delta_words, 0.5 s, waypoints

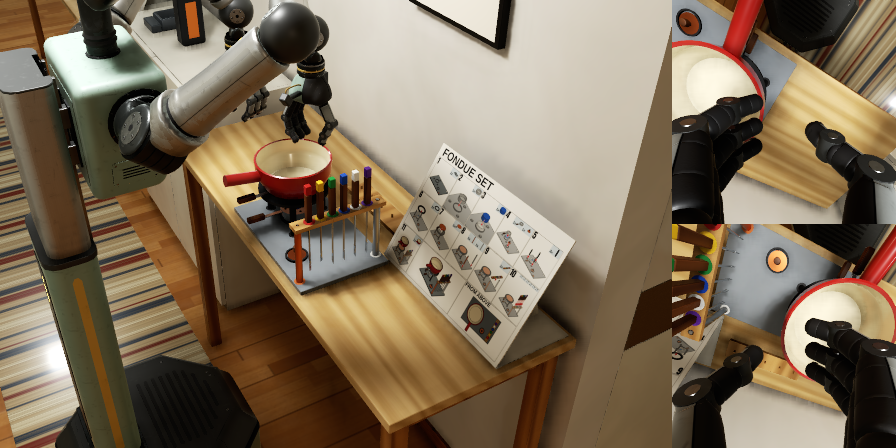R -60 842 1499, -2 100 -3, -84 0 54, 38, tips 0 -28 145, 23 27 146, 0 27 147, -23 27 146. L -227 842 1629, -2 100 -4, -82 1 57, 38, tips 0 29 145, 23 -27 147, 0 -27 147, -23 -27 146. Base. Camera 1135, 0 59 81, 100 1 0

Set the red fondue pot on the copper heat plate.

done
